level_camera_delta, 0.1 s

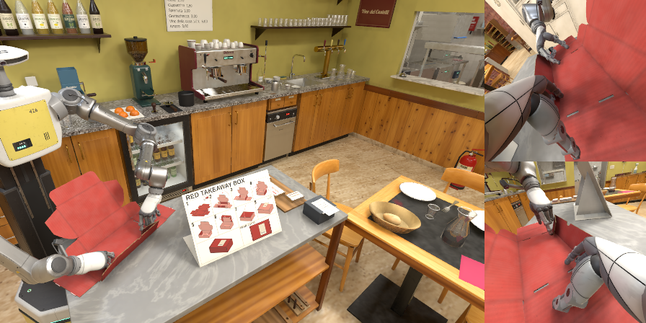R -545 904 785, -24 76 60, 95 4 32, 50, tips 11 3 134, 17 93 136, 7 47 79, -11 44 70. L -405 895 996, 2 100 8, 30 -8 95, 73, tips 9 11 133, 17 -111 134, 7 -47 80, -11 -44 71. Base. Camera 1723, 1 49 87, 100 -3 0

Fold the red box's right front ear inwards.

R499508500500499499501t500502500i499505500m500500500r500500500 L502501498500500500499t500499500i500502501r500500500 B500500500
